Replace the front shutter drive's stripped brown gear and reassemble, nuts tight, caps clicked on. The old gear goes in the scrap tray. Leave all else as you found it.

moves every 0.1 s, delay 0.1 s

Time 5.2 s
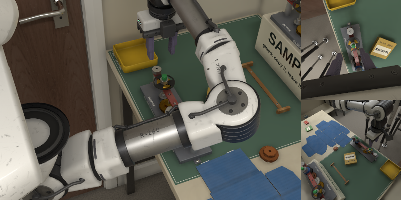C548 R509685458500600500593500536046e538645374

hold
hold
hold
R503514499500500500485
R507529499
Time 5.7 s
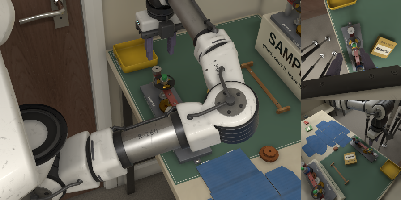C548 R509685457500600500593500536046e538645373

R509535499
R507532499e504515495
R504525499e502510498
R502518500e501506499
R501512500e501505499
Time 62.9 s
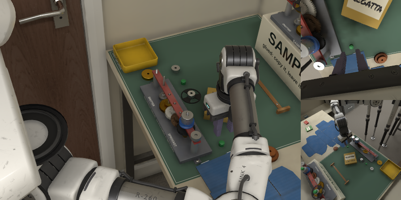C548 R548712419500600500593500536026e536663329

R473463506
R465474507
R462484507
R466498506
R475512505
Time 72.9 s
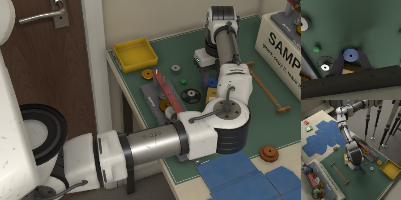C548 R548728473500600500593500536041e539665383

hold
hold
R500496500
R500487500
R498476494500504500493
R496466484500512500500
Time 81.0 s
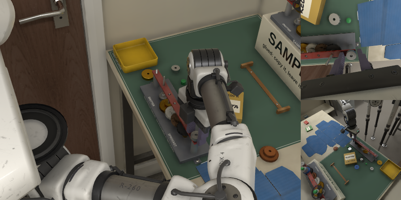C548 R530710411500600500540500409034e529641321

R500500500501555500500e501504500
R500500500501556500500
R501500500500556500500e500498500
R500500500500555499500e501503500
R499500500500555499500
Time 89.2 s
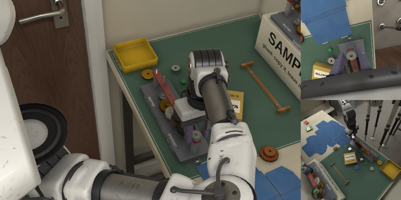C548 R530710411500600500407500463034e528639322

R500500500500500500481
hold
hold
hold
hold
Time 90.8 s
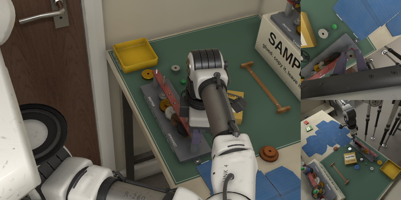C548 R530710411500600500504500400024e531649321

R501500501499444500500e504513502
R501500501500444500500
R501500501500444500500e502511500
R501500501500443500500
R501500501500443500500
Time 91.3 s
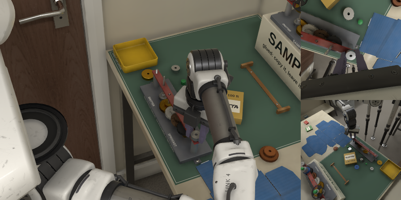C548 R530710411500600500588500453024e532656321

R501500501499444500500e502509501
R501500501499444500500
R501501501500444501500
R501501501500444501500e502511503
R501501501500443500500
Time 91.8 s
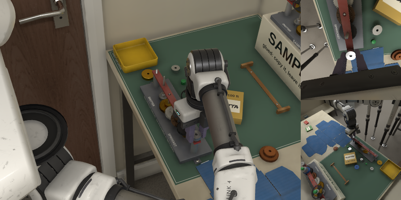C548 R530710411500600500585500553024e533663321

R501501501500443500500e501508503
R501501501500444500500e499495500
R501501501499444500500e499487498
R501501501499444500500
R501501501500444500500e501507502
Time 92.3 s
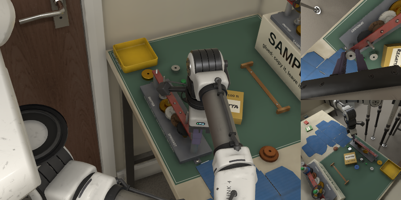C548 R530710411500600500507500600024e533663321

R501501501500443501500
R501501501499443500500e501503501
R501501501500444500500e499489500
R501501501500444500500e499492499
R501501501500448500510
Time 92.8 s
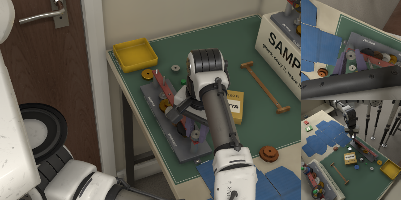C548 R530710411500600500417500556024e533664322

R501501501500467500500e500503501
R501501501500487500500
hold
R500500500500504500500
R499500500500524500500
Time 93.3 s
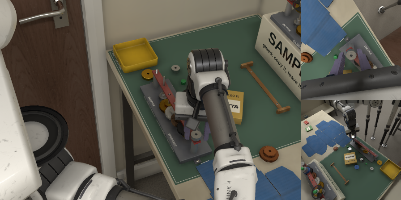C548 R530710411500600500400500509034e533664322

R500500500500544500500
R500500500500553499500e499489497
R500500499500555499500
R500500499501556500500e498489499
R500501500501556500500
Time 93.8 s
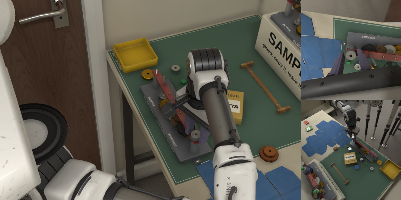C548 R530710411500600500441500581034e533660321

R500500500500555499500e498487499
R500500500500555499500
R500499500500556500500e498488500
R500500500501556500500e497486500
R500500500501555499500
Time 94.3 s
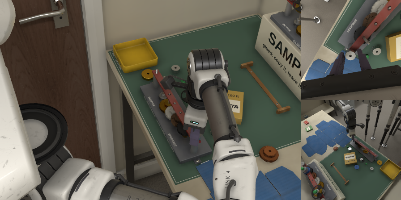C548 R530710411500600500531500595034e532654321

R500500500500555500500e497486500
R500500500500556500500
R500500500500556500500e496483501
R500500500500555500500
R500500500500555499500
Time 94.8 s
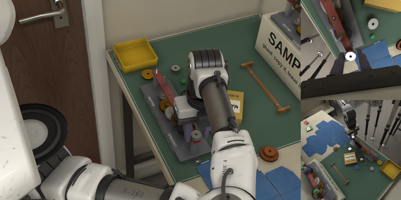C548 R530710411500600500599500510034e530646321

R500500500501556499500e495484501
R500500500501556499500
R500500500501556500500e500501501
R500500500501555500500
R500500500500555500500e501503500
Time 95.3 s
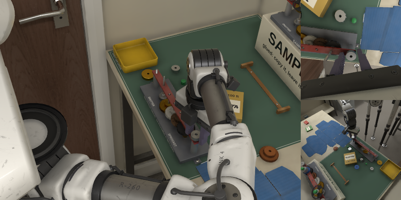C548 R530710411500600500559500419034e528641321

R500499500500556500500e501502500
R500500500500556499500
R500500500500556499500e501503500
R500500500501555500500
R500500500501555500500
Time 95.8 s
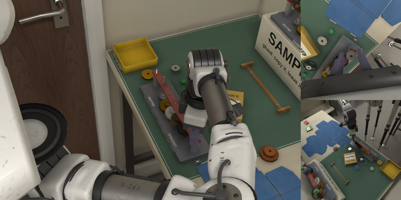C548 R530710411500600500459500409034e529641322

R500500500500556499500
R499500500500552499500e494481503
R500500500500532500500
R500500500500512500500
R500500500
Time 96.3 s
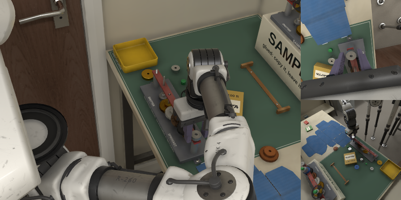C548 R530710411500600500406500465034e527635322

R500500500500500500481
hold
hold
hold
hold
hold
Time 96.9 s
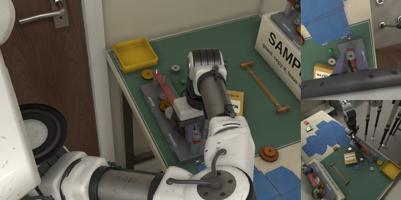C548 R530710411500600500406500467024e527635323

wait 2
R501500500500476500500
R501500500500453500500
R501500500500445500500e505517497
R501500500500444501500
R501500500500444501500e504515498
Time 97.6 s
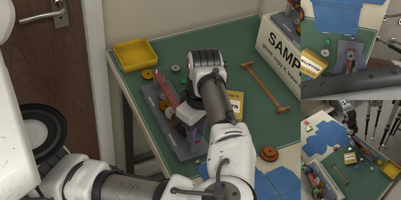C548 R530710411500600500436500423024e528641321

R501500500500444500500
R501500501499444500500
R501500501499443500500e505516501
R501500501500443500500
R501500501500444500500e503513501
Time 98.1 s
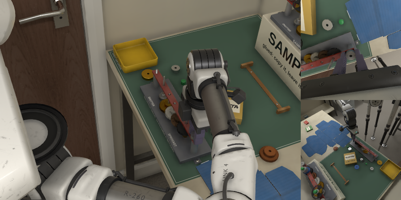C548 R530710411500600500535500406024e531649321

R501500501499444500500
R501500501499443500500e503512502
R501500501500443500500
R501500501500444500500e502511501
R501500501500444500500
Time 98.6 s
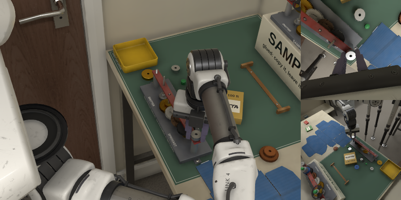C548 R530710411500600500599500483024e532657321

R501500501500444500500e502511503
R501500501499444501500
R500500501499443501500e502508502
R500501501500443500500
R500501501500444500500
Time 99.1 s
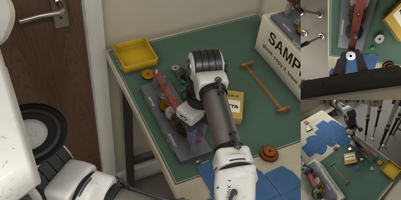C548 R530710411500600500564500577024e533662321

R500501501500444501500e501508502
R500501501500444501500e499495499
R500501501499444501500e499488498
R500501501499444500500
R500501501500444500500e501505502
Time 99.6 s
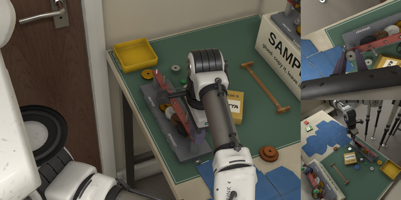C548 R530710411500600500465500594024e533663321

R500501501500444500500
R500501501499444500500
R501501501499448500510e502508502
R501501501500467500500
R501501501500488500500
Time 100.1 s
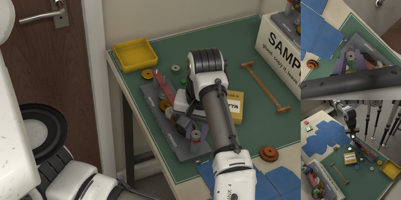C548 R530710411500600500402500519024e534667322

R500501500
R500500500500504500500
R500499500500523500500
R500499500500544500500e499492499
R500500500500553499500
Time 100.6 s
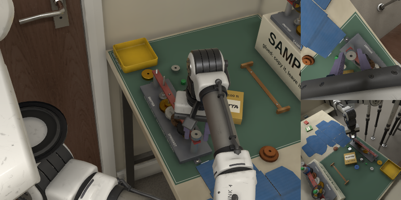C548 R530710411500600500401500515034e534667322

R500500500501555499500e498489498
R500499500501556500500
R500500499500556500500e499491498
R500501500500556500500
R500501500500556499500e499489499
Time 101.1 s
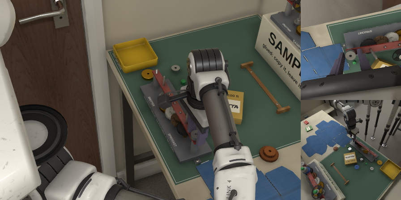C548 R530710411500600500469500595034e533662321

R500500500500555499500e498486498
R500499500501555500500
R500500500501556500500e497488499
R500500500500556500500
R500500500500555500500
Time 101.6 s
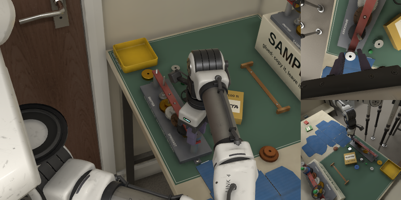C548 R530710411500600500559500581034e532656321

R500500500500555499500e498487500
R500500500500556499500
R500500500501556500500e496484500
R500500500501555500500
R500500500500555500500e496484501
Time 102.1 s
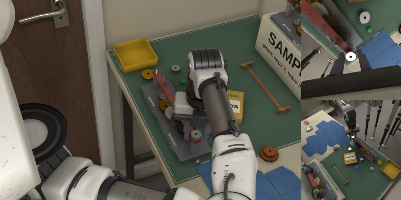C548 R530710411500600500598500479034e531649321

R500500500500556500500
R500500500500556499500e496485501
R500500500500556499500e495482501
R500500500501555500500e499498500
R500500500501555500500
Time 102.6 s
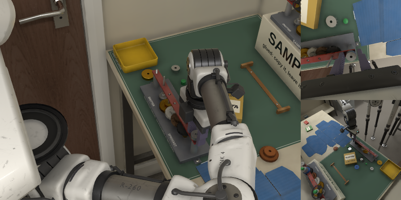C548 R530710411500600500531500405034e528640322

R500500500501556500500e499498500
R500500500500556499500e501503500
R500500500500555499500
R500500500500555500500
R500499499500552500500
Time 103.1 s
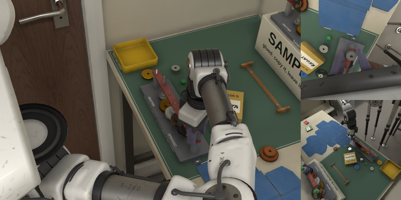C548 R530710411500600500433500426034e528641322

R500500500501533499500
R500500500
R500500500500502500500
R500500500500500501481
hold
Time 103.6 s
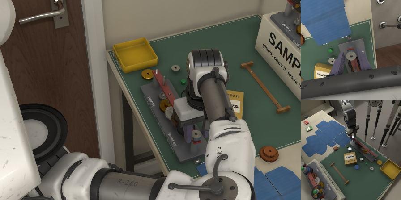C548 R530710411500600500405500467034e527637322

hold
hold
hold
hold
hold
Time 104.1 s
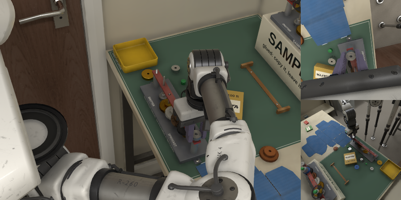C548 R530710411499600500406499467024e527638322

R501500501500500499500
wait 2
R501500500500478500500e501503500
R501500500500457500500
R501500501500449500500
R501500501500448500500e505516499
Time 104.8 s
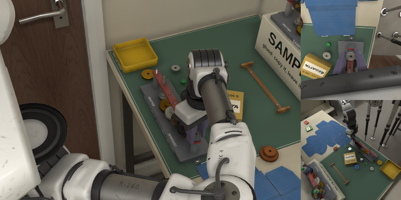C548 R530710411500600500426500432024e528640321

R501500501500447500500
R501500501500447500500e504515499
R501500501500447500500
R501500501499448500500e504513501
R501500501499448500500
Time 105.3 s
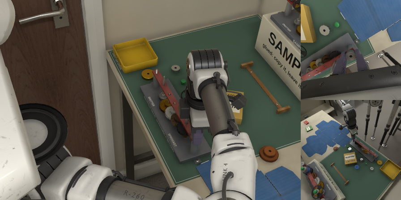C548 R530710411500600500505500400024e530648321

R501500501499447501500e503511500
R501500501500447501500
R501500501500448500500
R501500501500448500500e503512502
R501500501500447500500
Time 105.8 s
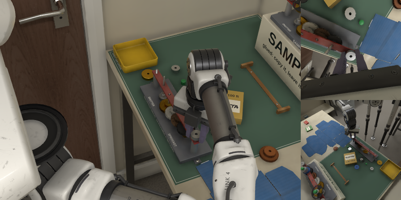C548 R530710411500600500590500456024e532655321

R501500501500447500500e502510501
R501500501500447500500
R501500501500448500500e501508501
R501500501500448500500
R501500501500447500500
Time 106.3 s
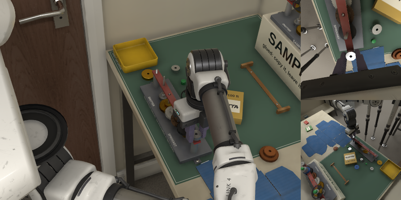C548 R530710411500600500587500550024e533661321

R501500501500447500500e501507502
R501500501499448500500
R501500501499448500500
R501501501500447501500e500497500
R501501501500447501500e499488499
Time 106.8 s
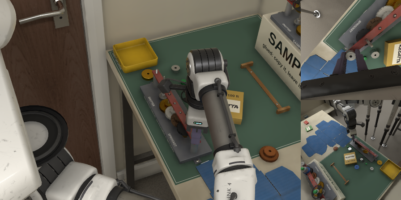C548 R530710411500600500517500599024e534666322

R501501501500448500500
R501500501500452500500e500503499
R501498501500469500500
R501496501
hold
